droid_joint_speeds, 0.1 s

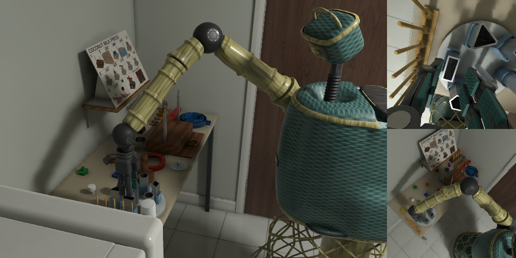R joints 129 -4 34 89 -33 -49 -122, 763 104 146, 0 0 -100, -18 -98 0, 37. Torso joints 581. Camera 426 1236 1005, 7 -88 -46, -100 -9 2

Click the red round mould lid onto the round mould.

[0.22, 0.30, -0.01, 0.13, -0.01, -0.16, -0.17, 0.62, -0.001]
